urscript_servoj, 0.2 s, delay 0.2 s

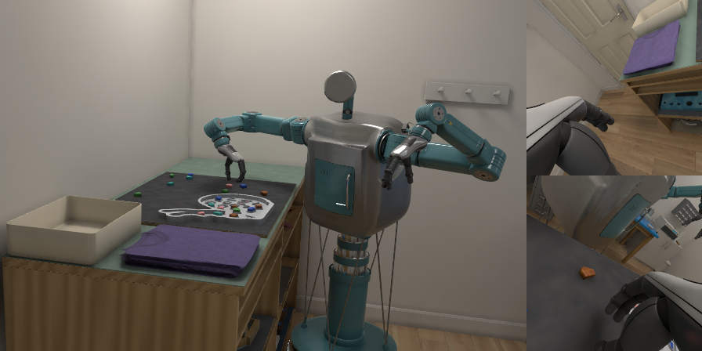R joints 85 91 -75 114 126 -82 -81, 347 -360 926, 0 -1 -100, -20 98 -1, 36, tips 15 21 124, 24 73 125, 7 73 125. L joints 115 104 -68 126 94 -87 23, 372 443 1078, 0 0 -100, -100 0 0, 96, tips 15 12 123, 21 -106 124, 4 -106 125. Torso joints 228. Base. Camera 1704 1351 1406, -65 -73 -21, -76 65 5
servoj([1.4845, 1.5900, -1.3033, 1.9931, 2.2010, -1.4375, -1.4206]) # right
rq_move(159) # right
set_thumb([0.015, 0.021, 0.124]) # right
set_index([0.024, 0.073, 0.125]) # right
set_middle([0.007, 0.073, 0.125]) # right
servoj([2.0095, 1.8096, -1.1787, 2.2001, 1.6460, -1.5143, 0.4074]) # left
rq_move(0) # left
set_thumb([0.015, 0.012, 0.123]) # left
set_index([0.021, -0.106, 0.124]) # left
set_middle([0.004, -0.106, 0.125]) # left
set_torso([0.228])
set_base([0.000, 0.000, 0.0000])

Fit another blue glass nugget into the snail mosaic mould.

servoj([1.4836, 1.5785, -1.3037, 1.9842, 2.2042, -1.4409, -1.4152]) # right
rq_move(158) # right
servoj([2.0055, 1.8089, -1.1853, 2.1925, 1.6416, -1.5068, 0.4011]) # left
set_base([-0.058, -0.047, -0.0442])
